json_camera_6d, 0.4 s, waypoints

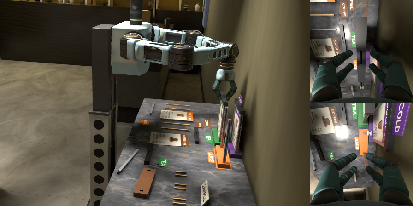R 322 -31 1509, -2 94 34, 99 6 -12, 20, tips 18 -18 131, 19 18 131, -19 18 131, -19 -18 131. L 371 -53 1717, -5 94 34, 99 9 -9, 38, tips 18 27 131, 19 -27 131, -19 -27 131, -19 27 131. Base. Camera 782, 5 -94 -34
{"right": {"position": [0.322, -0.031, 1.509], "rotation": [0.133, -0.332, 0.934, 0.991, 0.059, -0.120], "gripper": 0.020, "thumb": [0.018, -0.018, 0.131], "index": [0.019, 0.018, 0.131], "middle": [-0.019, 0.018, 0.131], "ring": [-0.019, -0.018, 0.131]}, "left": {"position": [0.371, -0.053, 1.717], "rotation": [0.116, -0.335, 0.935, 0.992, 0.089, -0.091], "gripper": 0.038, "thumb": [0.018, 0.027, 0.131], "index": [0.019, -0.027, 0.131], "middle": [-0.019, -0.027, 0.131], "ring": [-0.019, 0.027, 0.131]}, "base": [0.000, 0.000, 0.000]}

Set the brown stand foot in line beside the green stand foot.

{"right": {"position": [0.322, -0.031, 1.509], "rotation": [0.133, -0.332, 0.934, 0.991, 0.059, -0.120], "gripper": 0.019, "thumb": [0.018, -0.017, 0.131], "index": [0.019, 0.018, 0.131], "middle": [-0.019, 0.018, 0.131], "ring": [-0.019, -0.018, 0.131]}, "left": {"position": [0.375, -0.122, 1.691], "rotation": [0.116, -0.343, 0.932, 0.992, 0.095, -0.089], "gripper": 0.038, "thumb": [0.018, 0.028, 0.131], "index": [0.019, -0.027, 0.131], "middle": [-0.019, -0.028, 0.131], "ring": [-0.019, 0.028, 0.131]}, "base": [0.000, 0.000, 0.000]}
